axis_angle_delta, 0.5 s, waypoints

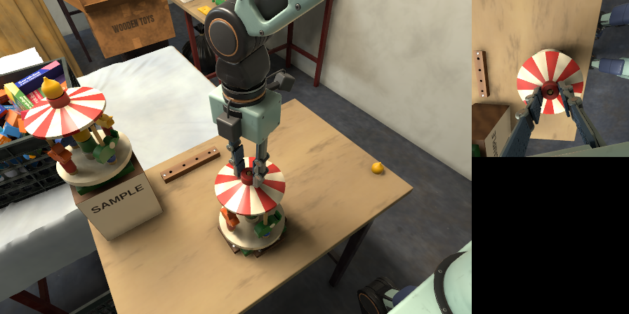R 408 149 215, 0 0 -100, -94 -35 0, 33. Base. Camera 105 330 656, 59 -31 -75, -53 -85 -7

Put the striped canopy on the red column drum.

position: 0.0 0.0 -1.1; rotation: 0.39 -0.90 -0.20 0.1; gripper: 4.6
